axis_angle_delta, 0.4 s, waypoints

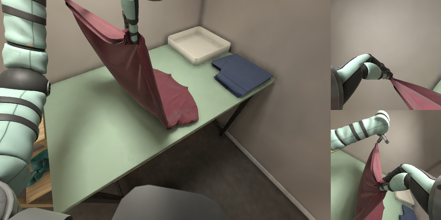R 407 121 417, 12 24 -96, 89 41 21, 0, tips 11 34 106, 19 44 106, 6 47 107. L 667 439 417, 37 30 -88, -78 -42 -47, 0, tips 10 -40 104, 18 -38 104, 3 -43 107. Base. Camera 148 14 540, 57 11 -81, 15 -99 -2

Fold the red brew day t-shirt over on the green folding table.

right position: 2.3 -1.6 0.0; rotation: -0.89 -0.22 -0.40 0.1; thumb: 0.6 3.8 -2.0; index: -0.4 -2.3 -1.3; middle: -0.2 -1.5 -0.8
left position: 2.2 -1.7 0.0; rotation: -0.57 -0.82 0.00 0.1; gripper: 0.0; thumb: 0.7 -3.2 -1.8; index: -0.4 1.8 -1.1; middle: 0.1 1.4 -0.8
base: -2.0 1.5 0.0
